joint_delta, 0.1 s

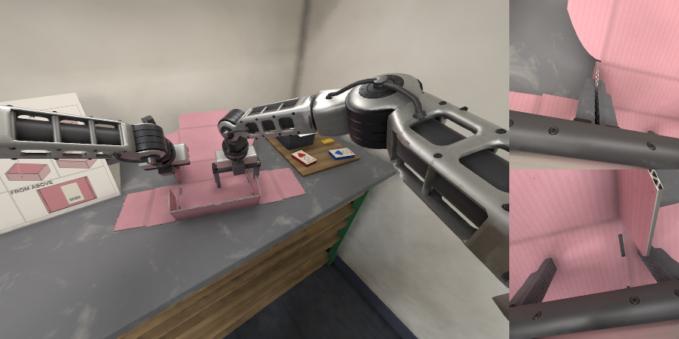R joints 97 8 -117 63 -79 64 -130, 569 -52 816, 17 0 -99, 5 -100 1, 108. L joints 106 24 -125 90 -120 50 -94, 611 130 873, 65 3 -76, 4 -100 0, 2. Torso joints 333. Base. Head -11 39. Camera 120 -18 1218, 76 -15 -63, -20 -98 0

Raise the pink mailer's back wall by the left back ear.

R484474482473489507510502 L510499497503600514443498 T499 B500500500 E501500
